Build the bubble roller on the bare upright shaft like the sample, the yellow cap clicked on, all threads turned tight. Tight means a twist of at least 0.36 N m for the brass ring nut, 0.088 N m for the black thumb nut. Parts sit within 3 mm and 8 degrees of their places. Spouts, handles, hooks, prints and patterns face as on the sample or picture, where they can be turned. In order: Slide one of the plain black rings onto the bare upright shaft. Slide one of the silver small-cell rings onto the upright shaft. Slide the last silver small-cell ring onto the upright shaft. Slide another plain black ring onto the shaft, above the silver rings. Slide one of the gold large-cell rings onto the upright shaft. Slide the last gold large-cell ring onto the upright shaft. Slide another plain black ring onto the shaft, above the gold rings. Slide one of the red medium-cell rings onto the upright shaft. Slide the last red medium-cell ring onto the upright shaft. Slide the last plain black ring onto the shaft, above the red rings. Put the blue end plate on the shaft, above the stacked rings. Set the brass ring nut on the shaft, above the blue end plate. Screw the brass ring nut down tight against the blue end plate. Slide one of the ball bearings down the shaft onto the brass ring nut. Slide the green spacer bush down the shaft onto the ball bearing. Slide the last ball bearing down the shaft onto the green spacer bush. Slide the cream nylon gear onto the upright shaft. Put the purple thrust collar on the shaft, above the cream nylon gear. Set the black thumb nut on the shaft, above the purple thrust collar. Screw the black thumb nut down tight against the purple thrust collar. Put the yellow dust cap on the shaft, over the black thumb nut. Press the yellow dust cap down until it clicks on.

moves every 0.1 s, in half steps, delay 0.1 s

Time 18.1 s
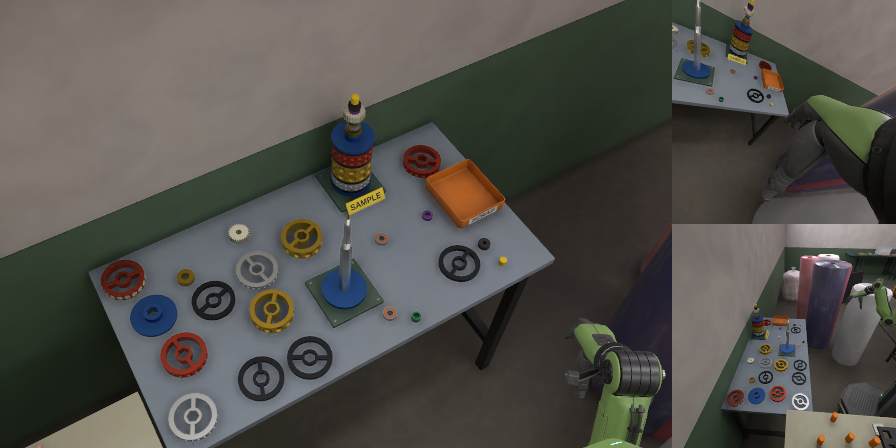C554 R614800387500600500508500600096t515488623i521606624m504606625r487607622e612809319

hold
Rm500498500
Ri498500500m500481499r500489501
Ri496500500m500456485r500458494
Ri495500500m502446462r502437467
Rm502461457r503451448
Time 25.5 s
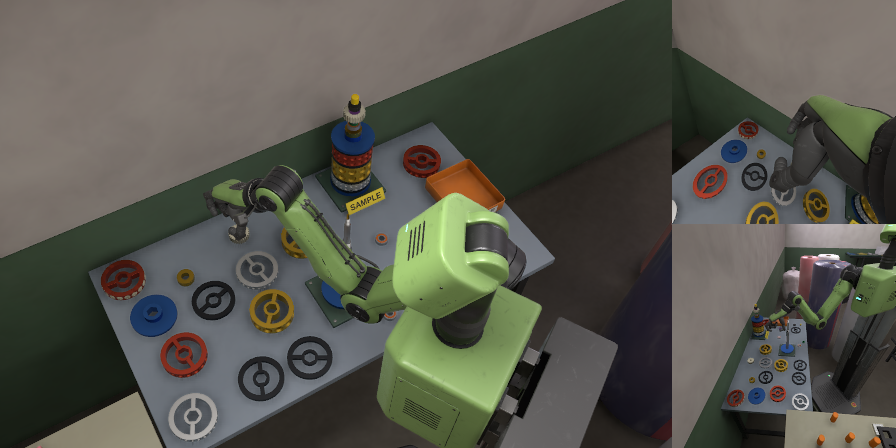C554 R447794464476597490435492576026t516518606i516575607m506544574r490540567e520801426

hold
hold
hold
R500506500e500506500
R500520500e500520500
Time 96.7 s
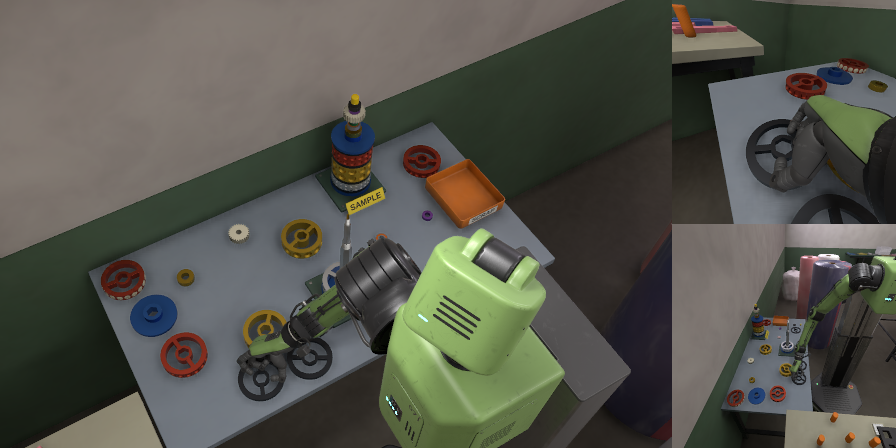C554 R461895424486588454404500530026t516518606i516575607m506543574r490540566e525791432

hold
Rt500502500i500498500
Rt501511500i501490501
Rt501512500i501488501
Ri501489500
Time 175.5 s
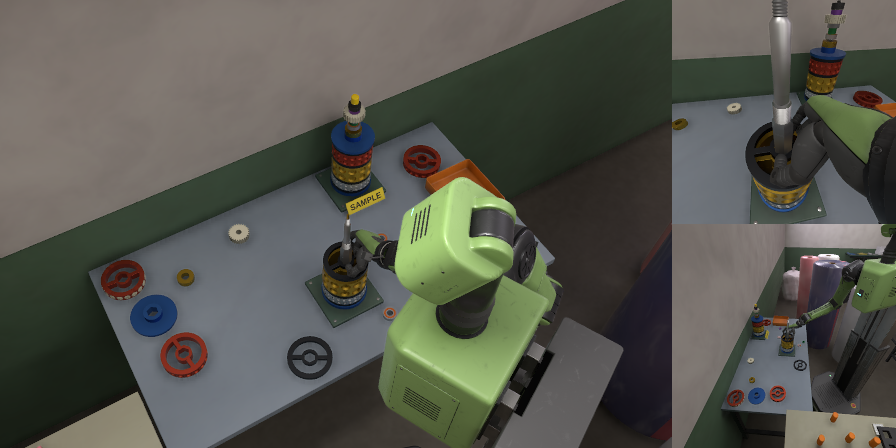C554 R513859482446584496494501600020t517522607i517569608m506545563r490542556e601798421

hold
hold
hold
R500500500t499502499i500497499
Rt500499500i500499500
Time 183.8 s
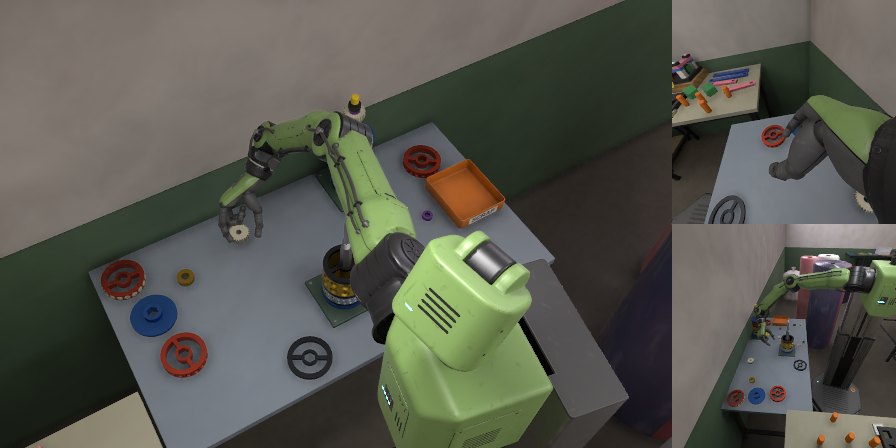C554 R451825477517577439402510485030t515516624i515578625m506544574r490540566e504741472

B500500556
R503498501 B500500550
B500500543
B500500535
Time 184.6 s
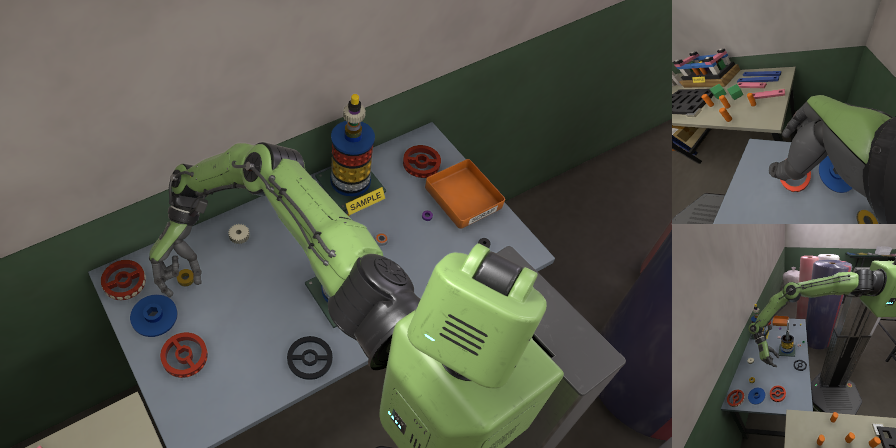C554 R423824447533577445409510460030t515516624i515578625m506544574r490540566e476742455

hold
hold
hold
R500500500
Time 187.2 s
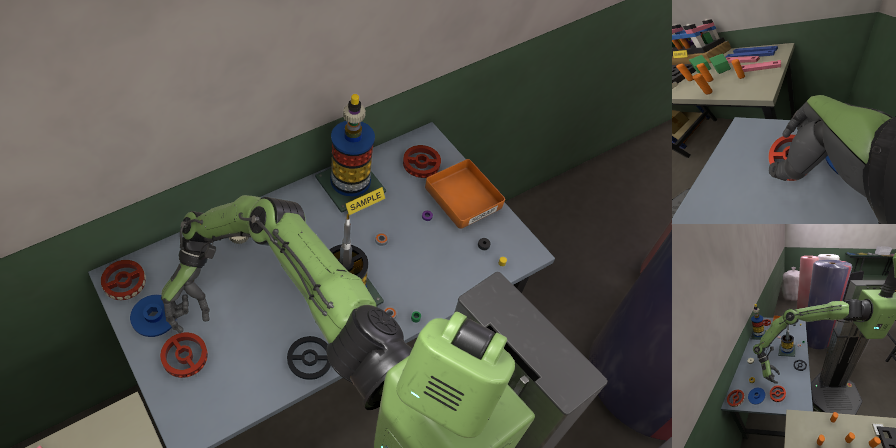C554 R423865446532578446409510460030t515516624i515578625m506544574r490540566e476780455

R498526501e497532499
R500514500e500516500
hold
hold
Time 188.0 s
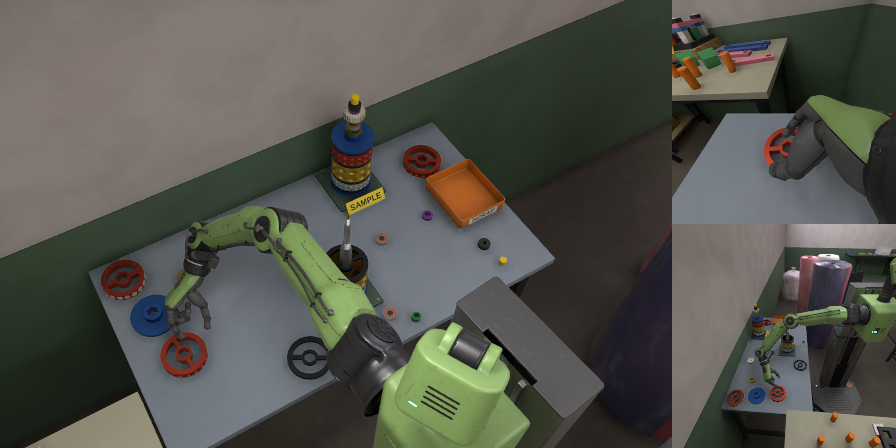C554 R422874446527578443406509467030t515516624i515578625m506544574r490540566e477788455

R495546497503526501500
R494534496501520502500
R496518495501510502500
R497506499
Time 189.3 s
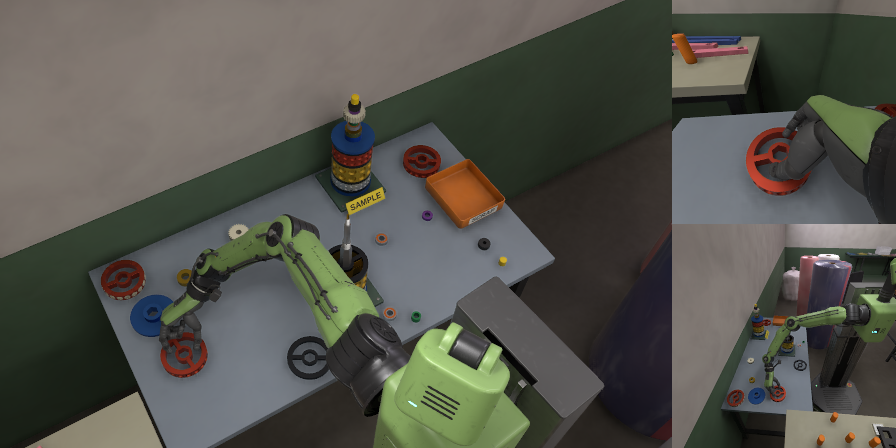C554 R414887441507585447401501489030t515516624i515578625m506544574r490540566e483797456

R500516500500510500500
R500514500500510500500
R502512499500508500500
R502506499
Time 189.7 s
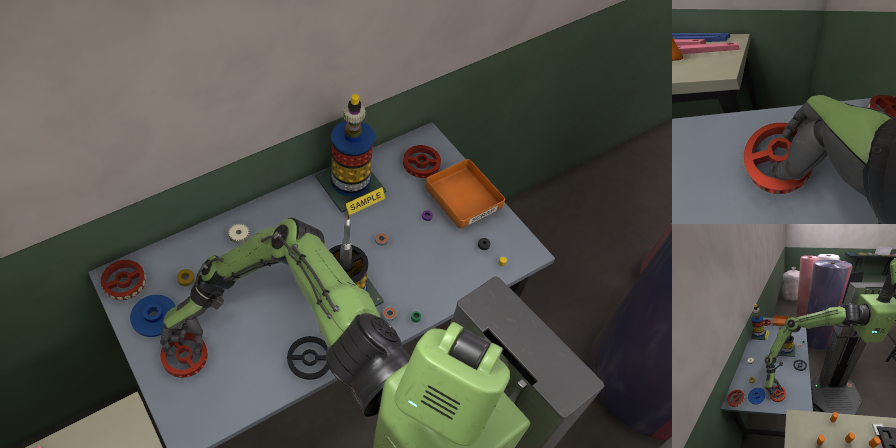C554 R414891441502585447400500496030t515516624i515578625m506544574r490540566e486800455

hold
R500500500
hold
Rt500505500i500496500
Rt500512500i500488500
Rt500512500i500488500
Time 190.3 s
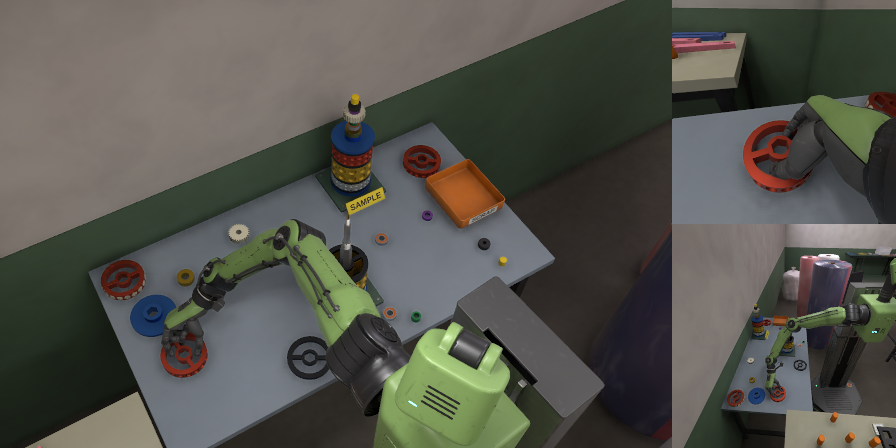C554 R414892441501585447400500498026t515518625i515575625m506544574r490540566e486801455

Rt500503499i501497499
Rt501509498i502491498m500500498r500500498
Rt501517495i502483495m500500497r500500497
Rt501520494i502480494m500500497r500500497
R500492500500496500500t502522494i503479494m500500497r500500497
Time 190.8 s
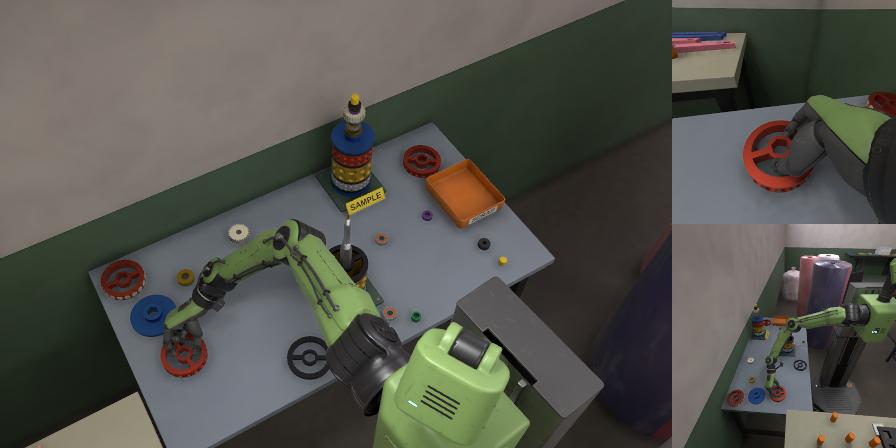C554 R414892441501585447400500498018t515524624i515570625m507544571r490540563e486801455

R500484500500490500500m500500497r500500497
R497476499500486500500m500500497r500500497
R497470499500482500500i502479494m500500497r500501497
R498458501500476500500
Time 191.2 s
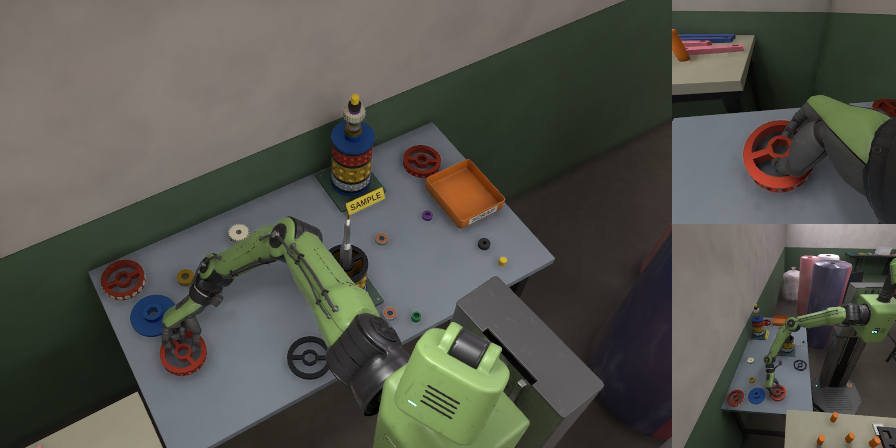C554 R414888441505585447400500490018t515524624i516570625m507544568r490540560e484798455

R494448502498474501500m500500497r500501498
R482432508490478501500
R472414518480486504500t503521494m500500497r500501498
R465404522475492506500
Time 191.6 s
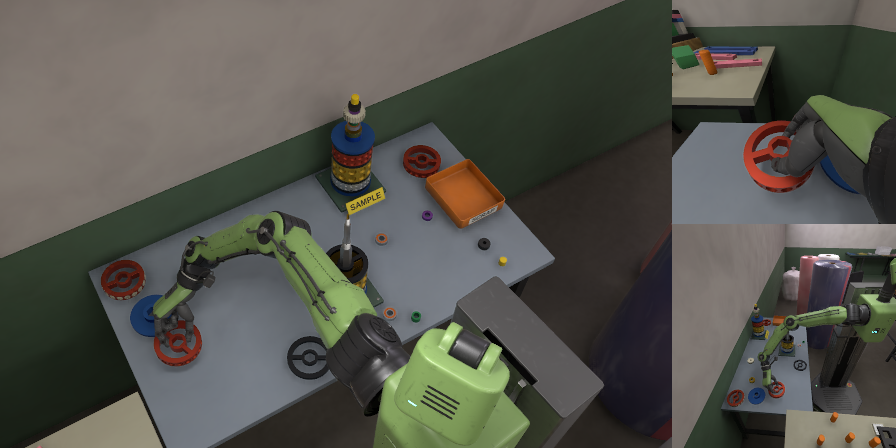C554 R412876443513582445404498473018t515524624i515570625m507544564r490542557e479792455

R463400521473498509500
R460400520475502513500
R461402515475504515500
R457406510475506515500
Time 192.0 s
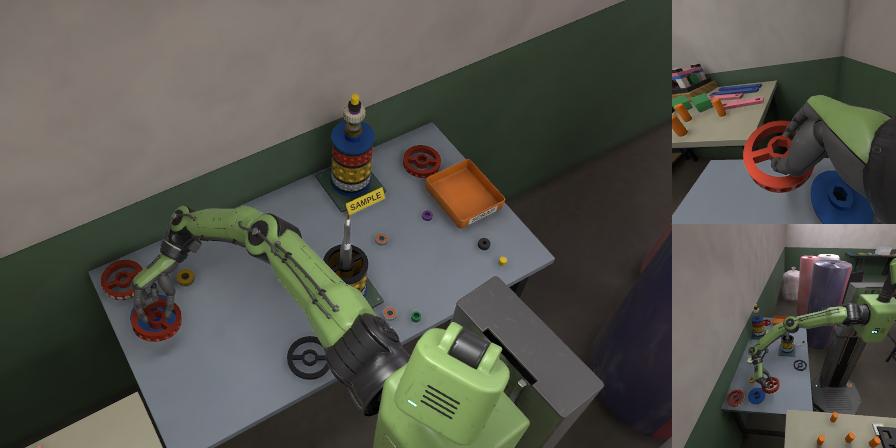C554 R403853447508571430405485474018t515524624i514570625m507544563r490542556e474792453

R450410502477510514500
R439416493479514511500
R429426484482516510500
R419440472487518511500
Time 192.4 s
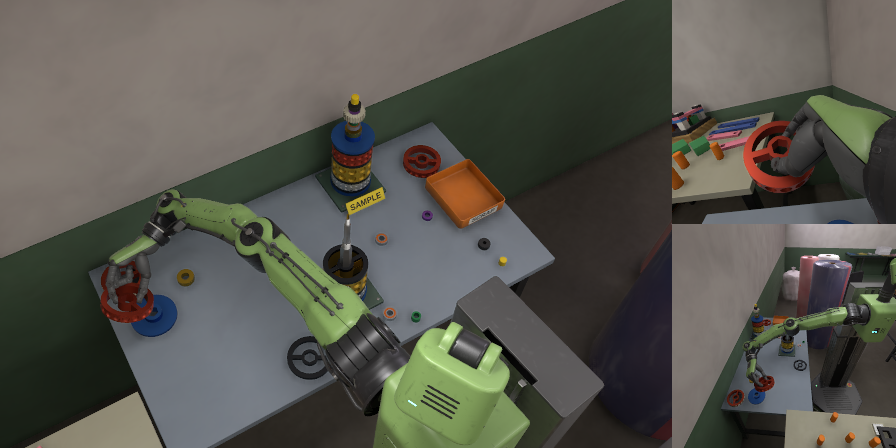C554 R390834447495559419405472485018t515524624i514570625m507544563r490542556e469791450

R413452462491522510500
R413466453492524507500
R414474445494524506500
R415482436496526508500
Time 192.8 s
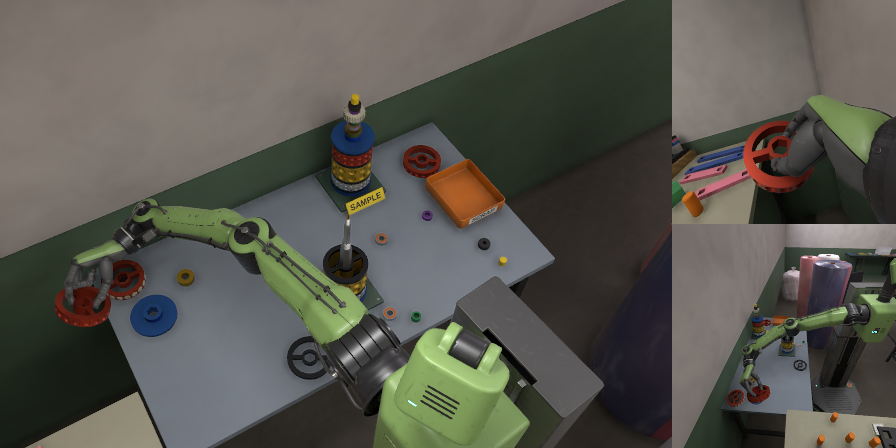C554 R371824438479552417406466503018t515524624i514570625m507544563r490542556e465789448

R421486427498528507500
R428492417500530506500
R436492410501534508500
R447490404503536508500
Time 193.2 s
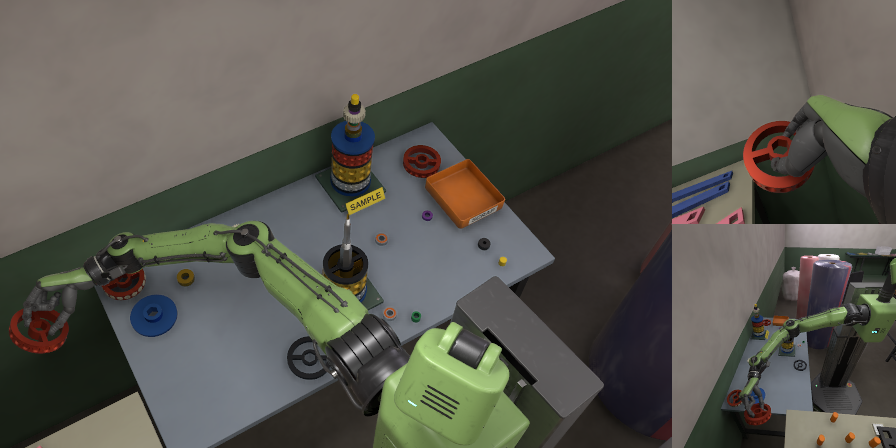C554 R353821421459550423410462523018t515524624i514570625m507544563r490542556e464790447

R461486401504538507500
R478480402504538505500
R491474404503538503500
R503462408504538501500
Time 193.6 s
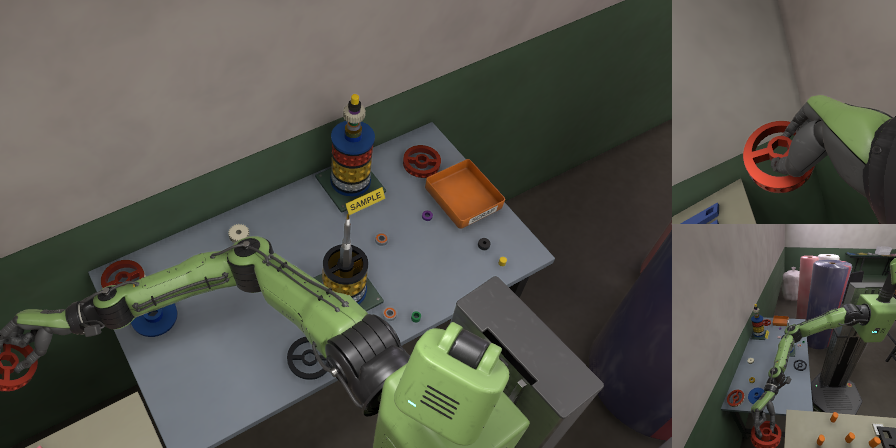C554 R345818401438549439422457545018t515524624i514570625m507544563r490542556e464799443

R511450412504538494500
R518438416504536488500
R523428418504530482500
R525420424503522478500
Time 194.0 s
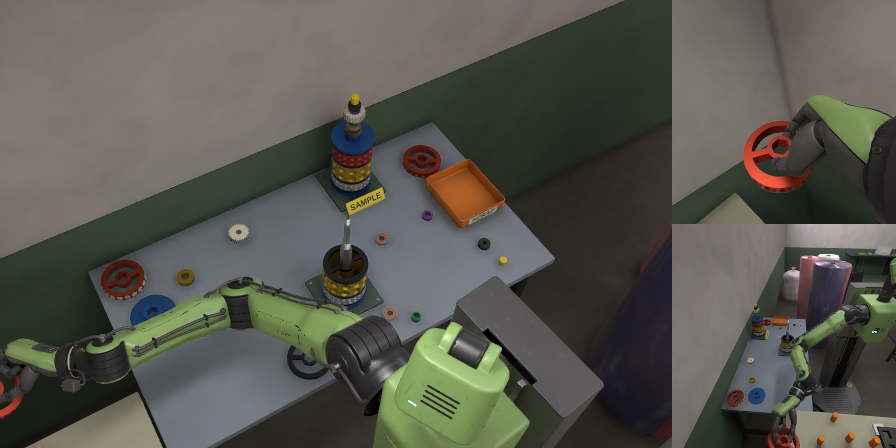C554 R347806383427555460435460564018t515524624i514570625m507544563r490542556e458813429

R527414430500514475500
R526410439497508473500
R525404443497502473500
R523402448497496473500
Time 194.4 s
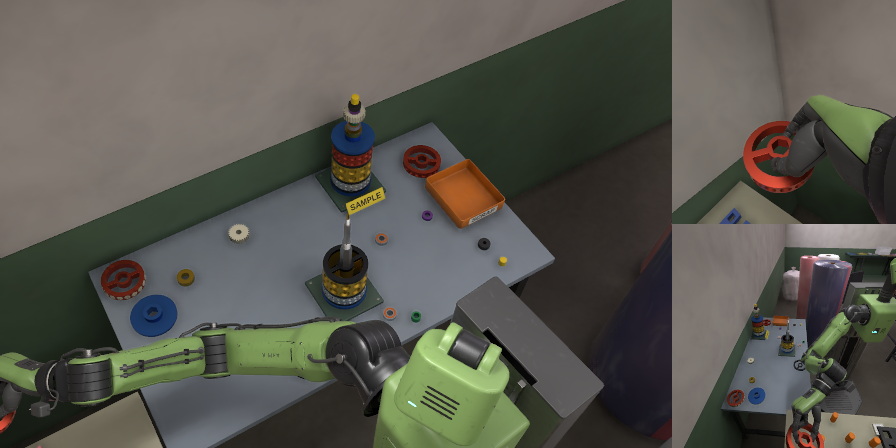C554 R353788368435568466434473570018t515524624i514570625m507544563r490542556e445815404

R522400453496492476500
R524398458494490477500
R525400462494488477500
R523416469494488481500t501521494m500501500r500501500
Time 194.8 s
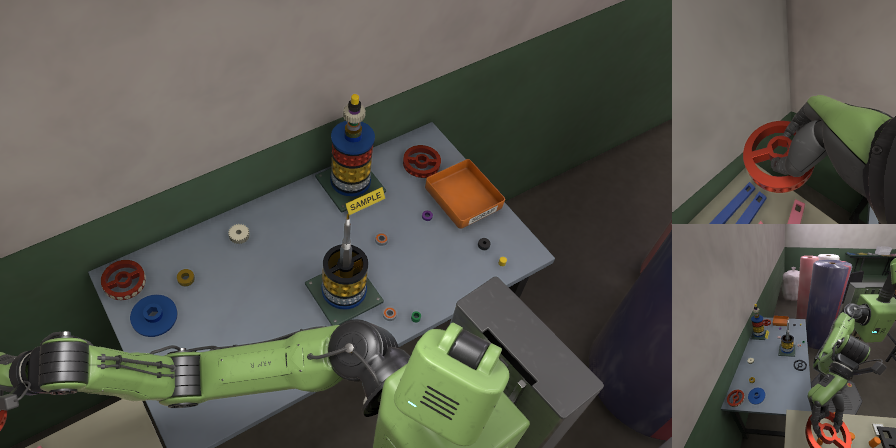C554 R358767358452578460426488566018t515524624i514570625m507544563r490542556e434799383

R520436477495490485500
R511464488
R503486497499498498500
R500498500
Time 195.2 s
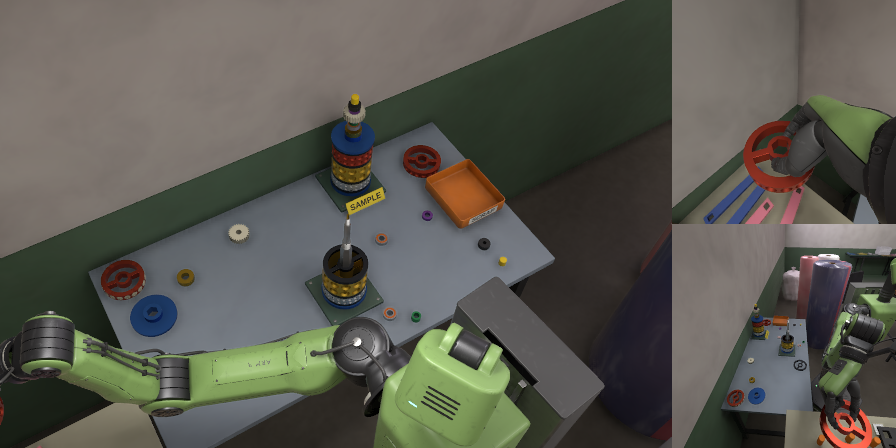C554 R362756354462581455421497562019t515524624i514570625m507545563r490543556e430785374

hold
hold
B500500495
B500500486
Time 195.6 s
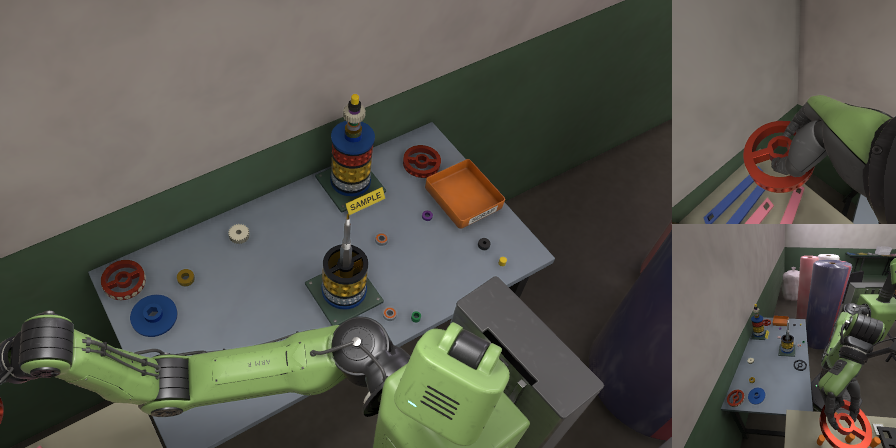C554 R362756354462581455421497561019t515524624i514570625m507545563r490543556e430784374

B500500475
R502498506 B500500466
B500500457
B500500449
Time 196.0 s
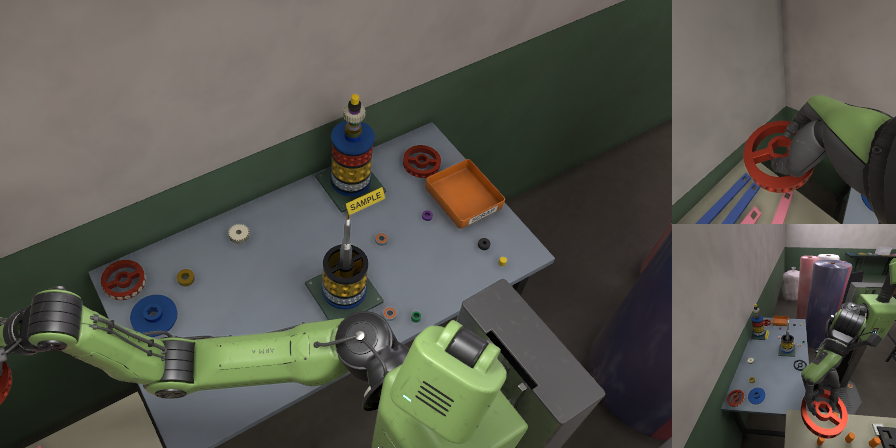C554 R362757370459581459427497568019t515524624i514570625m507545563r490543556e432785382

R503496501 B500500441
B500500435
B500500430
R503498501 B500500426
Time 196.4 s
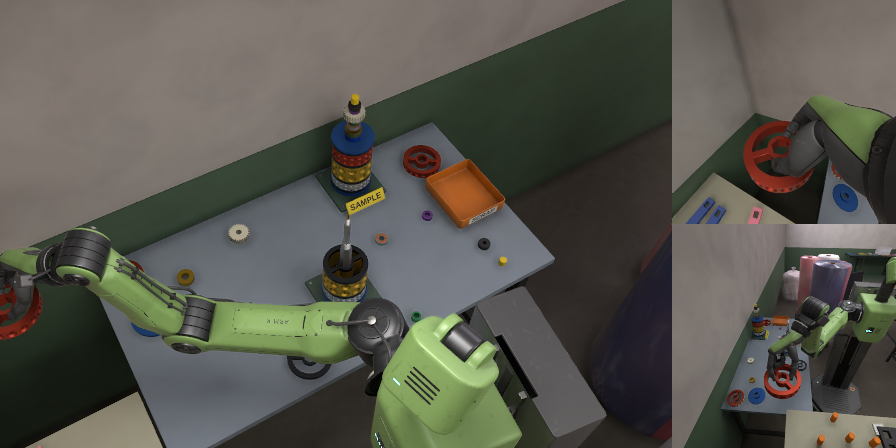C554 R368756405452581467440497580019t515524624i514570625m507545563r490543556e438784403

R503498501 B500500423
B500500421
B500500420
B500500422
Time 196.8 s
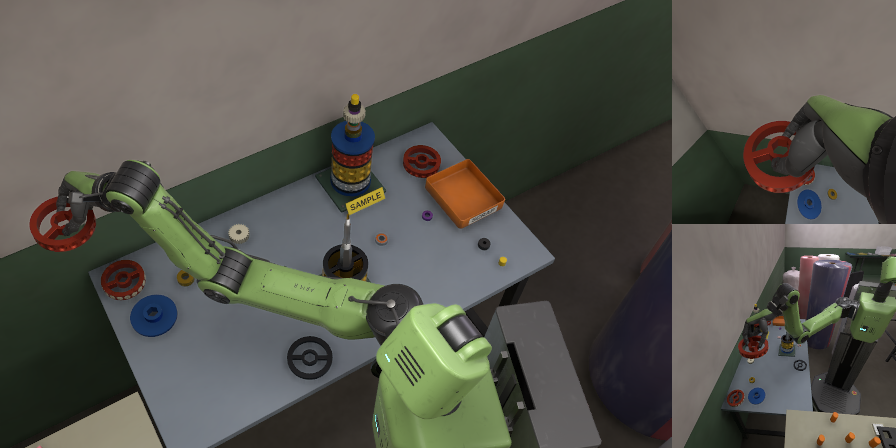C554 R385756447445581479461497592019t515524624i514570625m507545563r490543556e453784428

B500500423
B500500426
B500500431
B500500437
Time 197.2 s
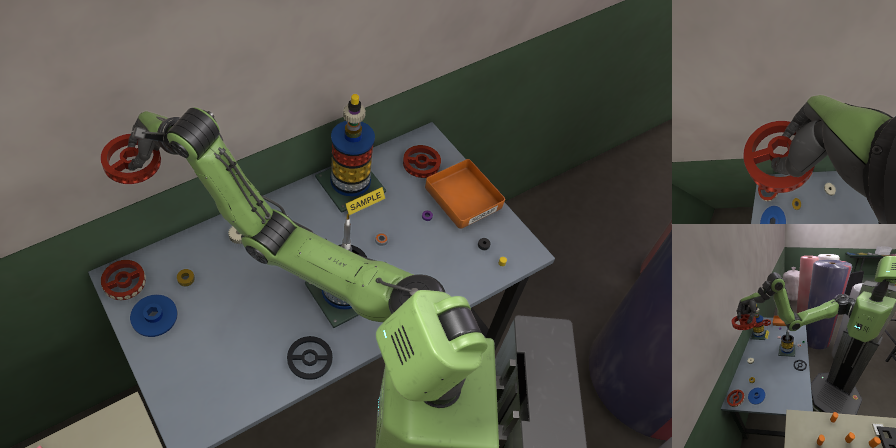C554 R411756483442581492484497599019t515524624i514570625m507545563r490543556e473784450

B500500443
B500500450
R499498498 B500500459
B500500468
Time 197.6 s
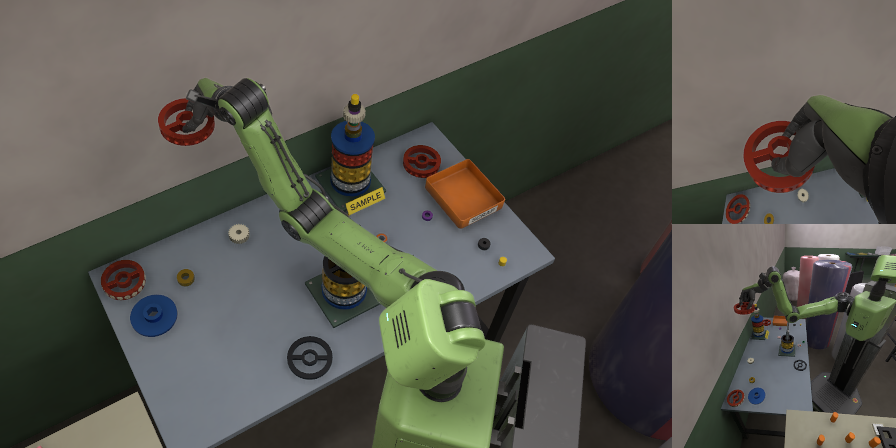C554 R434756505441581502500497600019t515524624i514570625m507545563r490543556e491784462

R499498496 B500500478
B500500487
R499498496 B498500496
B491500500
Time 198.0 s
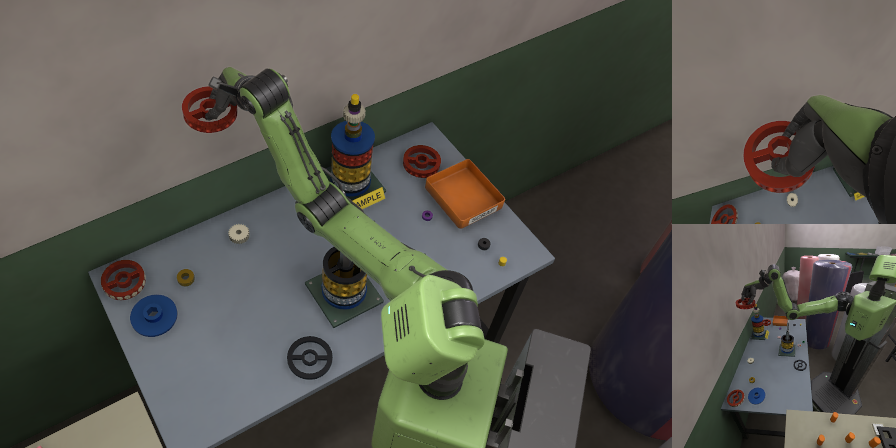C554 R443756512441581506506497600019t515524624i514570625m507545563r490543556e498784466

B481500501
B469500500
B459500500
B450500500
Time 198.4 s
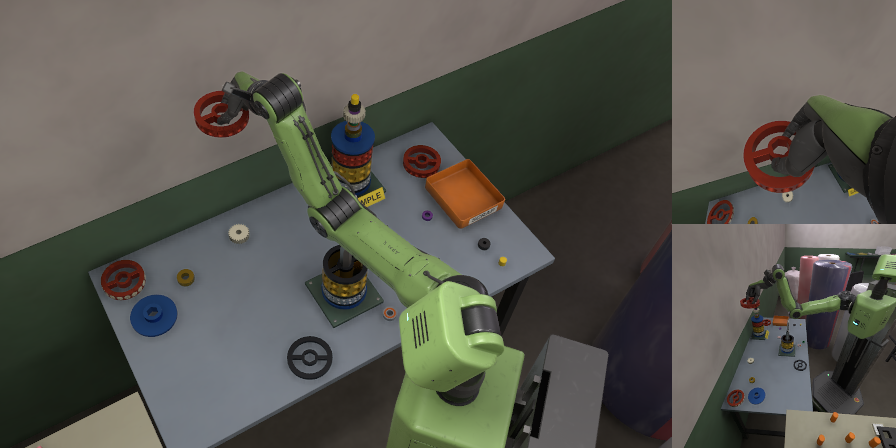C554 R451757508442581505506497600019t515524624i514570625m507545563r490543556e506784464

B443500500
B439500500
B436500500
B434500500
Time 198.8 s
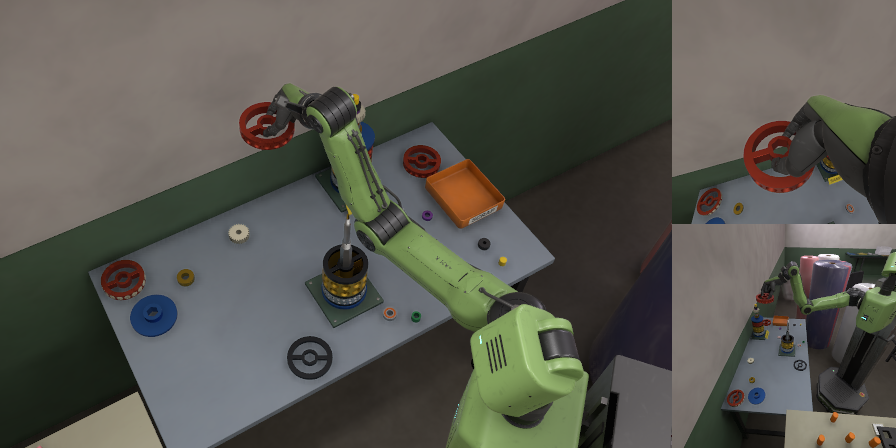C554 R476756498442581506506497600019t515524624i514570625m507545563r490543556e528784455

B436500500
B440500500
B445500500
B452500500
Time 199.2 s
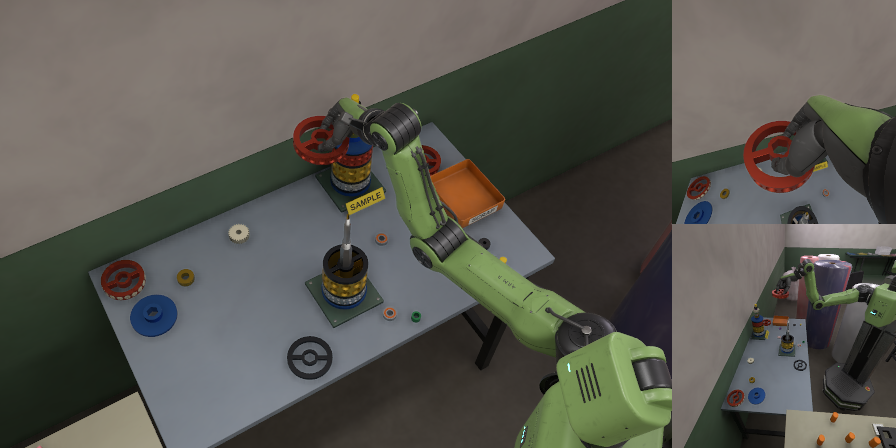C554 R502756488441581506506497600019t515524624i514570625m507545563r490543556e554784445

B462500500
B472500500
B483500500
hold
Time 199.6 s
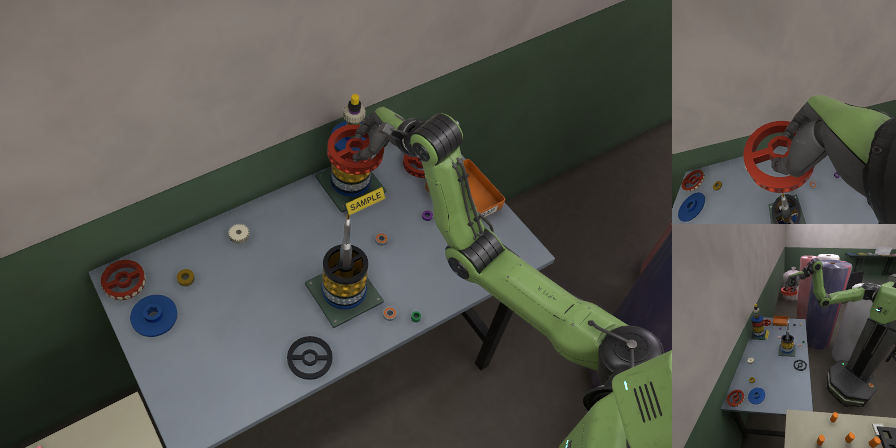C554 R517756482441581506506497600019t515524624i514570625m507545563r490543556e571784438

B500500503
B501500506
B500500506
hold
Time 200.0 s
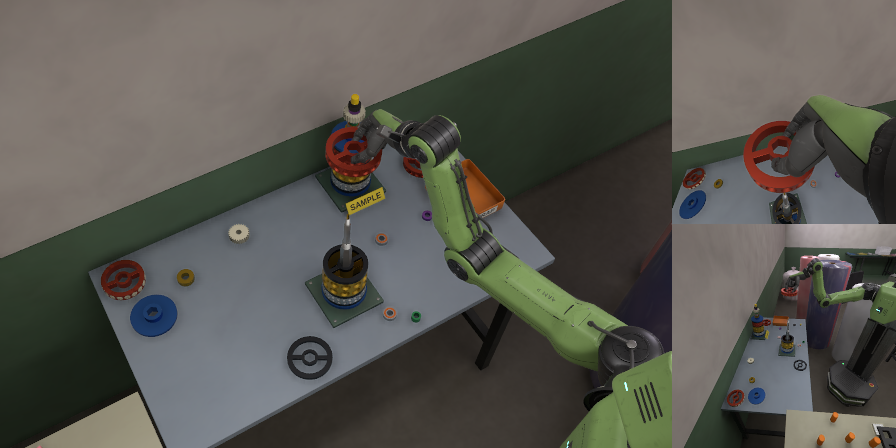C554 R514757482442581505505497600019t515524624i514570625m507545563r490543556e571784437

hold
hold
hold
hold
